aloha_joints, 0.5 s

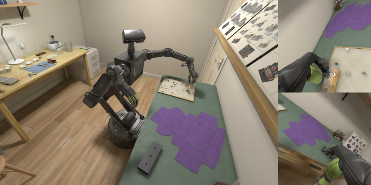R joints -25 68 82 128 94 -111 18, 256 -441 251, 0 0 -100, 100 0 0, 96, tips 15 -12 123, 21 106 124, 4 106 125, -13 107 122, -28 104 102. L joints 89 56 -86 86 93 -56 -8, 576 273 114, 1 0 -100, -81 58 0, 6, tips 15 -33 125, 24 -55 126, 5 -54 125, -10 -42 58, -22 -41 52. Torso joints 356. Base. Camera 588 -1036 835, -32 73 -60, 89 45 6
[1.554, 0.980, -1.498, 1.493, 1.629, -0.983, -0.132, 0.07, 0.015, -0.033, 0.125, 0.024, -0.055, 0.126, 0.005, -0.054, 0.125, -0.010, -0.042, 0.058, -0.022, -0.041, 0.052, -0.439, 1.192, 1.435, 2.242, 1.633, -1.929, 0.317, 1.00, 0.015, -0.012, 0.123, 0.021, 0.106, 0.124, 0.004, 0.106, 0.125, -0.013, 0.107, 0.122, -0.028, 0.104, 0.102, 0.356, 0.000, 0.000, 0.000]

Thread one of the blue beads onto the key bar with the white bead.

[1.530, 0.978, -1.502, 1.495, 1.617, -0.959, -0.130, 0.00, 0.016, -0.044, 0.122, 0.023, -0.050, 0.124, 0.005, -0.049, 0.122, -0.010, -0.043, 0.058, -0.021, -0.041, 0.052, -0.439, 1.192, 1.435, 2.242, 1.633, -1.929, 0.317, 1.00, 0.015, -0.012, 0.123, 0.021, 0.106, 0.124, 0.004, 0.106, 0.125, -0.013, 0.107, 0.122, -0.028, 0.104, 0.102, 0.356, 0.000, 0.000, 0.000]
